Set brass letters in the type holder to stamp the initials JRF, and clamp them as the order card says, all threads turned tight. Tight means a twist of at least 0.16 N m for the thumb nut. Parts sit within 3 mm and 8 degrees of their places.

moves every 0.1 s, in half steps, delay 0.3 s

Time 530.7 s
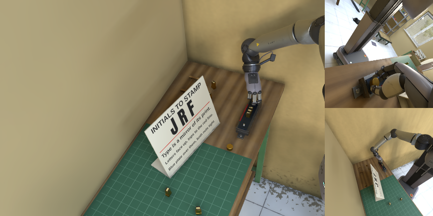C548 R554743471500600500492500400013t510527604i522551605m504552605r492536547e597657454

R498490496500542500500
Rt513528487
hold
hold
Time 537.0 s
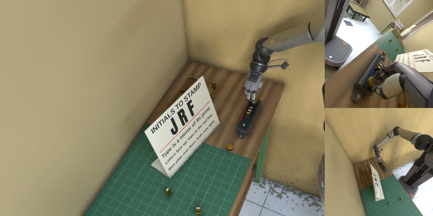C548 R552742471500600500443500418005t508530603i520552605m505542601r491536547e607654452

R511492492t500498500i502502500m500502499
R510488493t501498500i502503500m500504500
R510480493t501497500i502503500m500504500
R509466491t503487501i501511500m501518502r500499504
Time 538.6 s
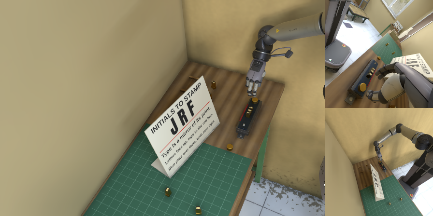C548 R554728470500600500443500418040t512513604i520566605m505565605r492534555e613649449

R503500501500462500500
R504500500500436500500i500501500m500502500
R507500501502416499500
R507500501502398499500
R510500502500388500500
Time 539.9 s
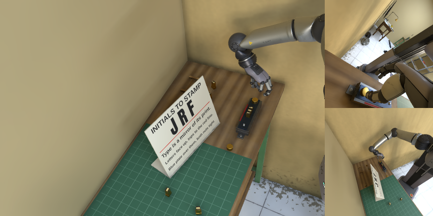C548 R557729472500600500575500434044t512511605i520567605m505567605r492534555e597655454

R508502498500382500500
R508502498500382500500
R508500498500382500500
R507500496500382500500e555454480
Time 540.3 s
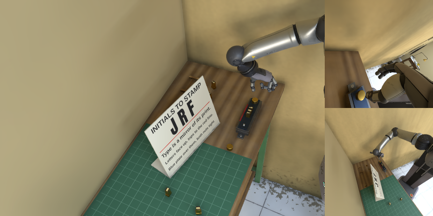C548 R559730472500600500600500503044t512511605i520567605m505567605r492534555e600654453

R504500495500380500500e555446475
R503500494502380499500
R501500493502382499500
R502500492500382500500
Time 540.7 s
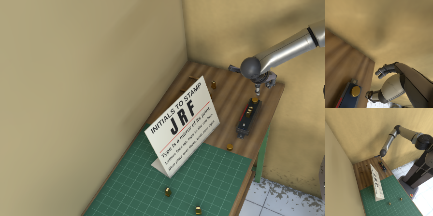C548 R561730472499600500571500570044t512511605i520567605m505567605r492534555e610650450

R502500490500382500500e548444458
R499500489500380500500e534444462
R498502488500380500500
R495502487500382500500
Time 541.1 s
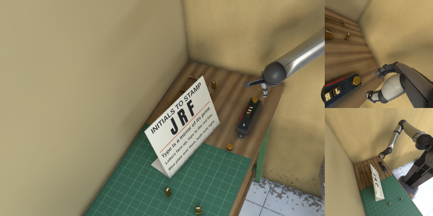C548 R561731471500600500504500600044t512511605i520567605m505567605r492534555e620640444

R493500483500382500500
R490500481498382501500
R485502476498382501500
R481502469497382499500
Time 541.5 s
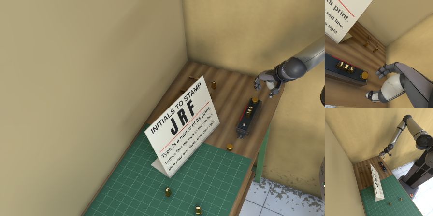C548 R561731469500600501434500575044t512511605i520567605m505567605r492534555e625631439

R475502461499382498500
R465502451499382498500
R445500432498390501500e440518536
R428500412497402499500e436522537
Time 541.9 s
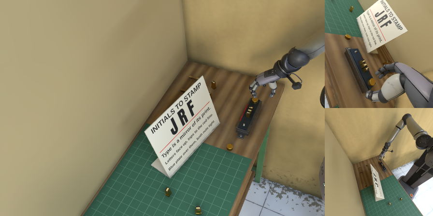C548 R559732465500600501400500510044t512511605i520567605m505567605r492534555e621630440

R413500397497420499500e436528534
R405502390500434500500e437540531
R401502387500442500500
R405506390500442500500
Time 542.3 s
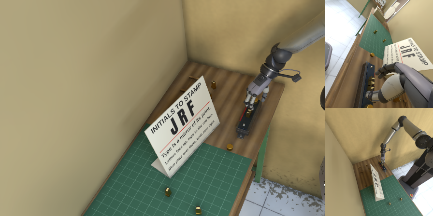C548 R550732454500600500418500443044t512511605i520567605m505567605r492534555e611633447

R418524406500442500500
R434544427501442502500
R458554455501452502500
R479550477501466502500
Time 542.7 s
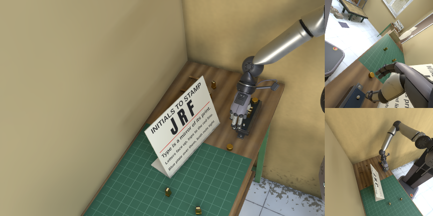C548 R533733434501600500448500415044t512511605i520567605m505567605r492534555e600642452

R495532491500482500500
R500514496
hold
hold
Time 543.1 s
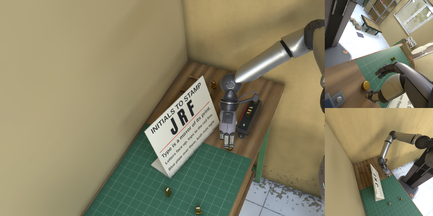C548 R524742425500600500476500403044t512511605i520567605m505567605r492534555e591661454

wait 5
R500506500t500506500i500495500m500495500
R501514502
R500520500i500495500m500495500
R500522500t500505500i500495500m500495500
